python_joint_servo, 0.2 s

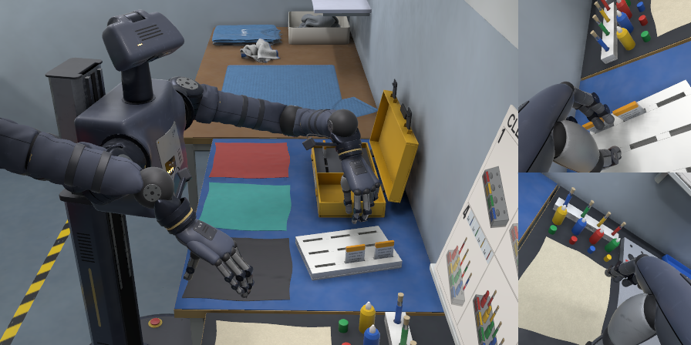R joints 30 134 -32 134 106 -34 26, 367 -395 211, 0 0 -100, 100 0 0, 96, tips 15 -12 123, 21 106 124, 4 106 125, -13 107 122, -28 104 102. L joints 69 27 -58 93 69 -75 3, 577 31 125, 0 0 -100, -59 81 0, 29, tips 15 -25 125, 24 -68 126, 6 -69 125, -10 -40 66, -21 -39 60. Torso joints 585. Base. Camera 681 -1268 946, -22 85 -48, 97 25 -1
right.servo_j([0.524, 2.336, -0.555, 2.347, 1.847, -0.602, 0.447])
right.gripper.move(0.096)
right.move_thumb(0.015, -0.012, 0.123)
right.move_index(0.021, 0.106, 0.124)
right.move_middle(0.004, 0.106, 0.125)
right.move_ring(-0.013, 0.107, 0.122)
right.move_little(-0.028, 0.104, 0.102)
left.servo_j([1.212, 0.467, -1.013, 1.625, 1.210, -1.317, 0.058])
left.gripper.move(0.029)
left.move_thumb(0.015, -0.025, 0.125)
left.move_index(0.024, -0.068, 0.126)
left.move_middle(0.006, -0.069, 0.125)
left.move_ring(-0.010, -0.040, 0.066)
left.move_little(-0.021, -0.039, 0.060)
torso.move(0.585)
base.move(0.000, 0.000, 0.000)

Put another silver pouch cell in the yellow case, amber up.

right.servo_j([0.524, 2.336, -0.555, 2.346, 1.848, -0.602, 0.446])
left.servo_j([1.224, 0.353, -1.033, 1.489, 1.230, -1.283, -0.059])
left.gripper.move(0.028)
left.move_ring(-0.010, -0.040, 0.065)
